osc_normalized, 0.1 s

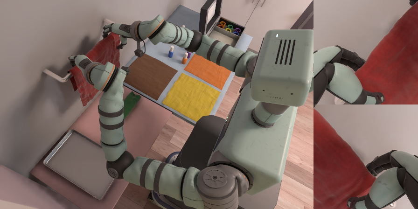R 599 -56 391, 42 3 -91, 91 7 42, 45, tips 13 11 104, 17 69 105, 3 68 106. L 602 111 391, 41 -9 -91, -89 19 -42, 44, tips 13 -11 104, 18 -68 105, 3 -68 105. Base. Camera 219 419 969, 16 -49 -86, -87 -48 11

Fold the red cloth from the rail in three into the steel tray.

[-0.002, 0.000, 0.002, 0.000, 0.000, 0.000, 0.32, 0.000, 0.000, 0.000, 0.003, 0.013, 0.000, 0.000, 0.000, 0.000, -0.002, 0.000, 0.001, 0.000, 0.000, 0.000, 0.33, 0.000, 0.000, 0.000, 0.000, -0.011, 0.000, 0.000, 0.000, 0.000, 0.000, 0.000, 0.000]
